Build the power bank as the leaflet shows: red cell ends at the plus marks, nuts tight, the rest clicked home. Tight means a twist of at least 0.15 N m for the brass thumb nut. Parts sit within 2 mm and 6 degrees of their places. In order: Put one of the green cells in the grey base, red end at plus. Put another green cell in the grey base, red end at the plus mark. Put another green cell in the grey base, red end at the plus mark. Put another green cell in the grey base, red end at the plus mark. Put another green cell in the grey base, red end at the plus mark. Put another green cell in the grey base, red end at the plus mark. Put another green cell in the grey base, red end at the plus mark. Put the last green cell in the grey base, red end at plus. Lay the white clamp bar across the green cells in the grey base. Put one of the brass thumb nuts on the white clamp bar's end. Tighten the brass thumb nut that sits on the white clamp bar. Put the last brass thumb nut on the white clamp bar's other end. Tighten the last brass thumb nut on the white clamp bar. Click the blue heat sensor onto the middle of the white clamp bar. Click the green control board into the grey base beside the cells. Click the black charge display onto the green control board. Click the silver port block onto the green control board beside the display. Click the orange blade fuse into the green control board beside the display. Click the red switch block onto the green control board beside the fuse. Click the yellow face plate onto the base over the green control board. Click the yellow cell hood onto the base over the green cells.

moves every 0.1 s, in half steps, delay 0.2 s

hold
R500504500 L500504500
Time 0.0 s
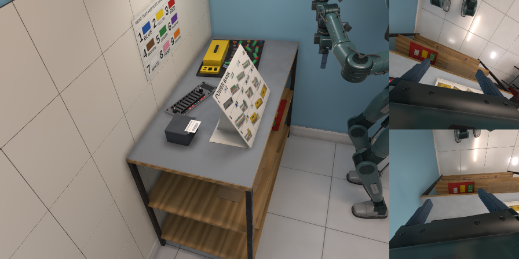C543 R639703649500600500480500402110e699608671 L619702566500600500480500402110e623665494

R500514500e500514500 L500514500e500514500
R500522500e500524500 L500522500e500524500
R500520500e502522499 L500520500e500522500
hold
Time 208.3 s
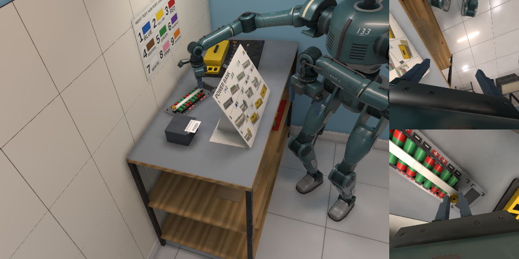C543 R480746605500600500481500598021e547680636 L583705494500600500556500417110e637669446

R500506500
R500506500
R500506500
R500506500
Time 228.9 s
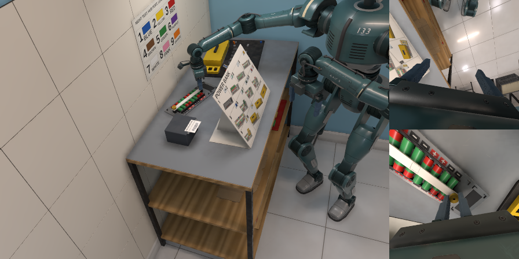C543 R480749604501600500483500599021e547681635 L583705494500600500556500417110e637669446

R500500500502616501500e499496502
R500500500500622500500
R500500500500620500500
R500500500501622498500
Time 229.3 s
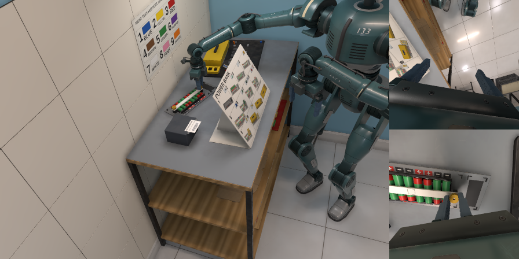C543 R480749604500600500556500583021e547681635 L583705494500600500556500417110e637669446

R500500500501620498500
R500500500503618499500e501496498
R500500500503620499500
R500500500500620500500
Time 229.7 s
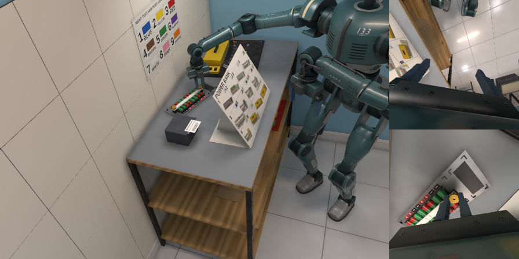C543 R480749605500600500600500509021e547681635 L583705494500600500556500417110e637669446

R500500500500622500500
R500500500500620500500
R500498500500622500500
R500498500501622498500e497496497
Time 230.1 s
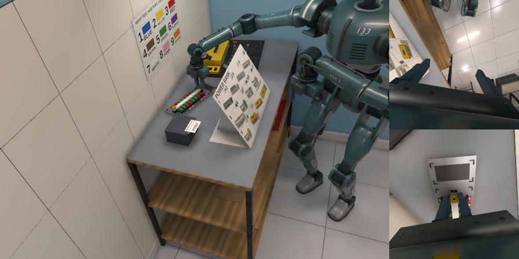C543 R480749605500600500570500429021e547682635 L583705494500600500556500417110e637669446

R500498500501622498500
R500498500500620500500
R500498500502618501500
R500498500502620501500
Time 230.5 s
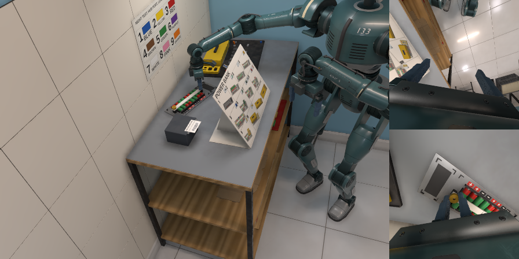C543 R480749604501600500489500401021e547682635 L583705494500600500556500417110e637669446

R500498500500620500500
R500498500500622500500e499496502
R499498502501620498500
R499498502501620498500
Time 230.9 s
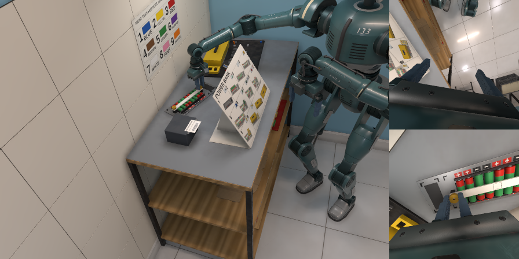C543 R480749604500600499416500446021e548683635 L583705494500600500556500417110e637669446

R499498502503620499500
R500498500503620499500
R500498500502620501500e498500499
R500498500502612501514
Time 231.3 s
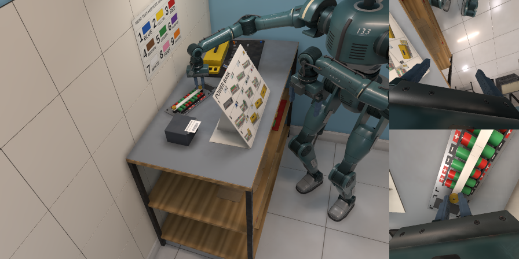C543 R480749604501600500405501531021e548684635 L583705494500600500556500417110e637669446

R500498500500572500508
R502500501500528500500
hold
R500502500500492500500
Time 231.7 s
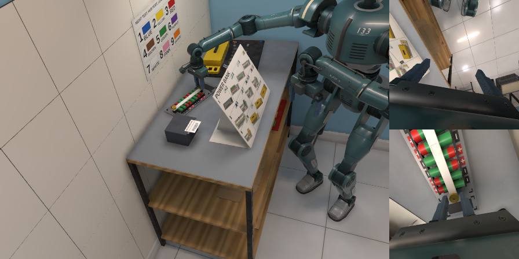C543 R480749605500600499434501576029e548684635 L583705494500600500556500417110e637669446

R500500500500450500500
R500500500500406500500
R500500500500384500500e496492498
R500500500500380500500
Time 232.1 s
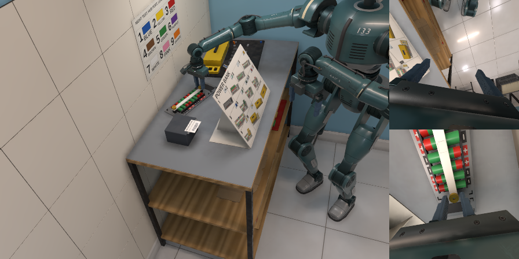C543 R480749605500600500413500548029e548684635 L583705494500600500556500417110e637669446

R500500500500378500500
R500500500500380500500
R500500500498380499500
R500500500498380499500
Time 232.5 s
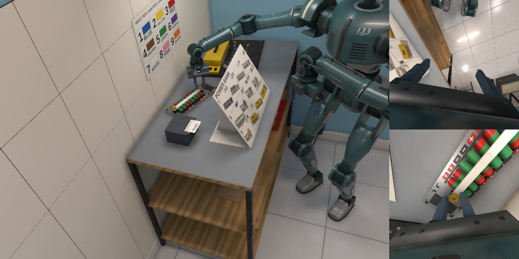C543 R480749605500600500407500463029e548683635 L583705494500600500556500417110e637669446

R500500500500380500500e501492503
R500500500499380502500
R500498500498380499500
R500500500500382500500
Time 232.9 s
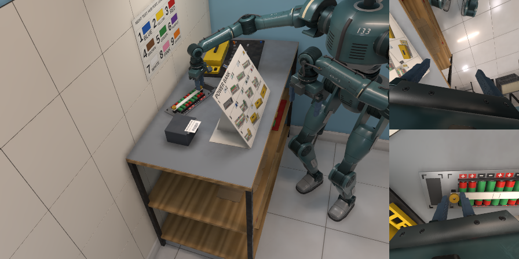C543 R480749605500600500470500404029e547682635 L583705494500600500556500417110e637669446

R500500500500380500500
R500500500500378500500
R500500500500378500500e498494499
R500502500500380500500
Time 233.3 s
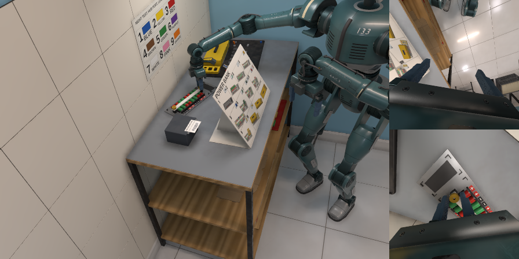C543 R480749605500600500555500416029e547682635 L583705494500600500556500417110e637669446

R500500500500382500500
R500500500498380499500
R500500500498380499500
R500500500499380502500e500494504
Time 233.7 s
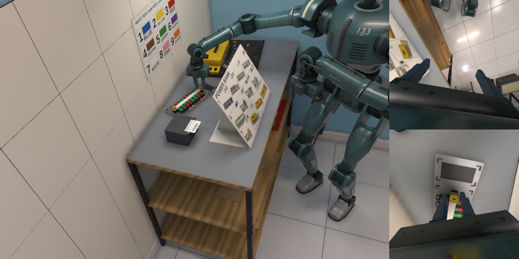C543 R480749605501600500599499489029e547682635 L583705494500600500556500417110e637669446

R500500500499380502500
R500498500500380500500
R500500500500380500500
R500500500500380500500
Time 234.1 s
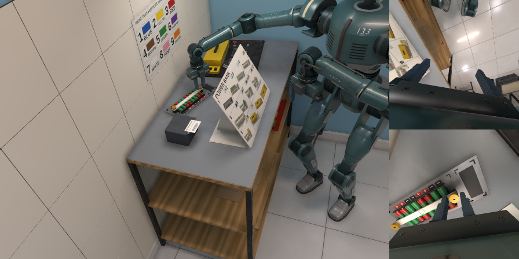C543 R480749605500600500571500571029e547681635 L583705494500600500556500417110e637669446

R500500500500380500500e498494499
R500500500498388499500
R500500500498428499500
R500500500
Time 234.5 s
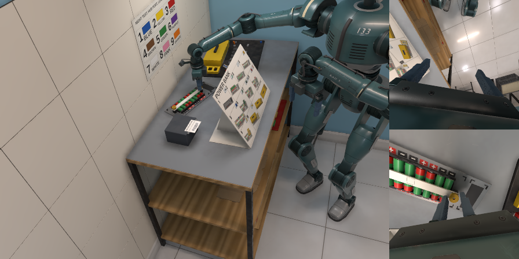C543 R480749605501600500492500600029e547681635 L583705494500600500556500417110e637669446

hold
hold
R500500500500500500485
hold
hold
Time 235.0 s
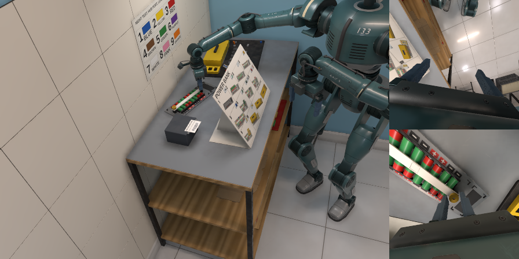C543 R480749605501600500481500598028e547681635 L583705494500600500556500417110e637669446

hold
hold
hold
R500500500500500500504
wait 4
R500500500500548500500
R500500500502598501500
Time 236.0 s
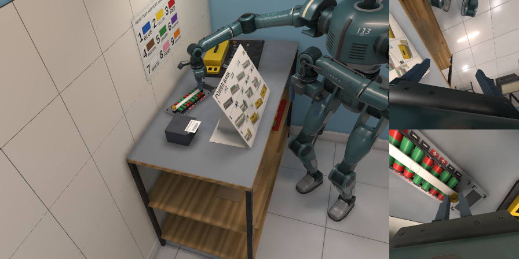C543 R480749604501600500481500598021e547681635 L583705494500600500556500417110e637669446

R500500500502616501500
R500500500502618501500e498500499
R500500500500620500500
R500500500500620500500
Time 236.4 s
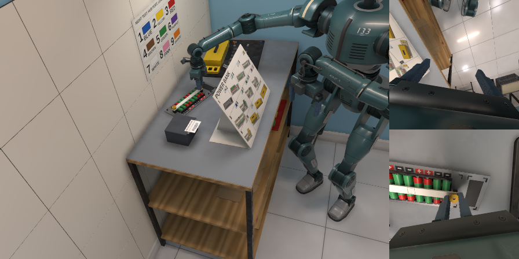C543 R480749604500600500555500584021e547681635 L583705494500600500556500417110e637669446

R500500500501620498500
R500500500501618498500e499498497
R500500500501618498500
R500500500503620499500
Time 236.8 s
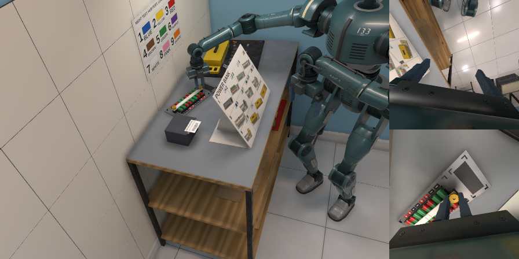C543 R480749604500600499599500512021e547682635 L583705494500600500556500417110e637669446

R500500500503620499500
R500500500500618500500e498500499
R500500500500618500500
R500500500500618500500
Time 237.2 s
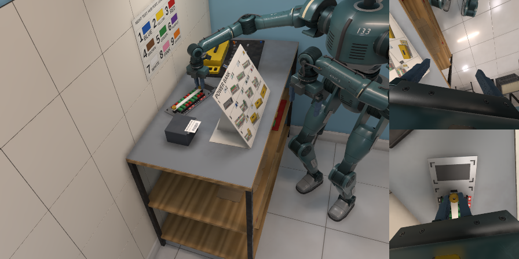C543 R480749604500600500572500431021e547682635 L583705494500600500556500417110e637669446

R500500500500620500500
R500500500500618500500e501498503
R500500500500618500500
R500500500501612498500
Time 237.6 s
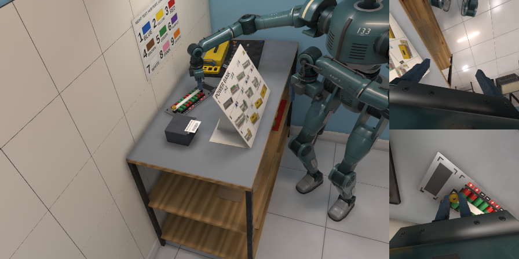C543 R480749604500600500494500400021e547682635 L583705494500600500556500417110e637669446

R500500500500470500500 L500500500
hold
hold
hold
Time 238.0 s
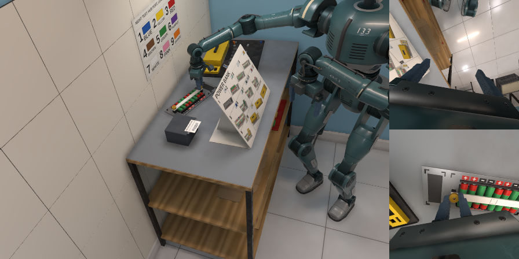C543 R480749604500600500482500402021e548683635 L583705494500600500556500417110e637669446

hold
R500500500500526500500
R500500500500546500500
R500500500500536500500
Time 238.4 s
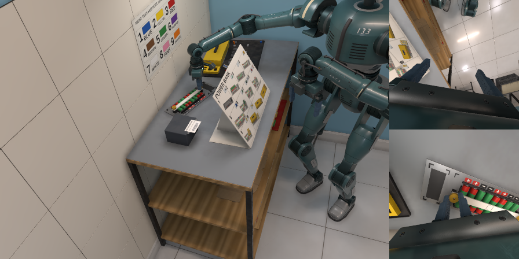C543 R480749604500600500479500402021e548683635 L583705494500600500556500417110e637669446

hold
hold
hold
R500500500500502500515
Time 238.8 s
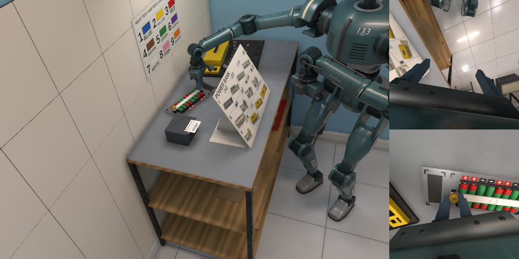C543 R480749604500600500464500407021e548683635 L583705494500600500556500417110e637669446

R500500500500502500508
hold
hold
R504488506500504500500
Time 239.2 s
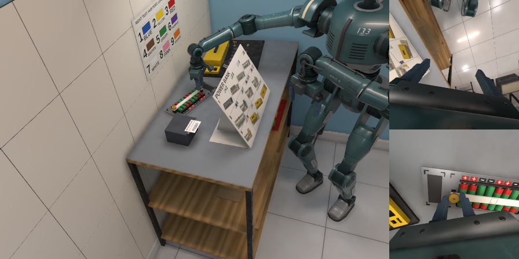C543 R480749604500600500464500407029e548683635 L583705494500600500556500417110e637669446

R508466517500508500500
R524458545501518503500
R546470584504532506500e547464595
R564486612504538506500
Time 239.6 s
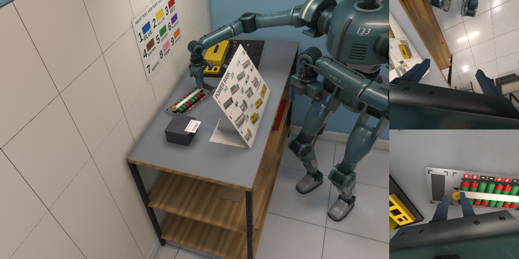C543 R482743609499600500457500410029e550680641 L583705494500600500556500417110e637669446

R575492618502536505500
R579496618503530503471
R584496616504522502500
R587496615502518501500
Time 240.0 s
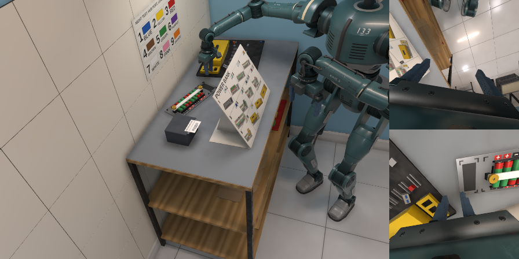C543 R497741633495600503436499423027e566671664 L583705494500600500556500417110e637669446

R586496612502514501500
R586496612502514501500
R589496611502514501500e588444533
R590496612502516501500
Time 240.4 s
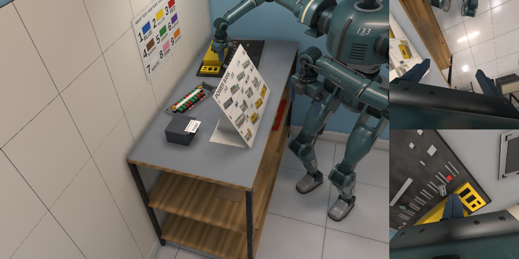C543 R515741657494600506427500432000e585656675 L583705494500600500556500417110e637669446

R591498610504518502500
R594498609504524502500
R596498608505530502500
R597500606507536503500e574472502
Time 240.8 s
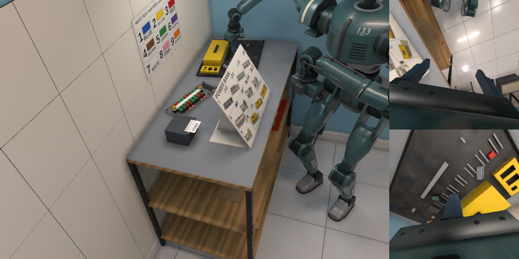C543 R535740681494599508418500443000e603646679 L583705494500600500556500417110e637669446

R600502605507544503500
R602502602507550503500
R607504600510558502500
R604506592513558501500
